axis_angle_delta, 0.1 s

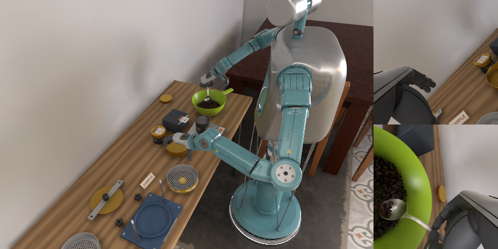R 457 -365 122, 9 -45 -89, 95 32 -6, 0, tips 18 35 106, 19 53 107, 7 44 65. L 452 329 248, 28 -10 -95, -90 32 -30, 96, tips 15 12 123, 21 -106 124, 4 -106 125. Base. Camera 189 1081 1076, 21 -73 -65, -97 -23 -6

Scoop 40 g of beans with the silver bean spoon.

right position: 0.0 0.4 -2.0; rotation: -0.59 -0.25 0.77 1.4; gripper: 0.0; thumb: 0.0 0.2 -0.2; index: 0.0 -0.2 -0.1; middle: 0.0 0.0 0.0
base: 0.0 0.0 0.0
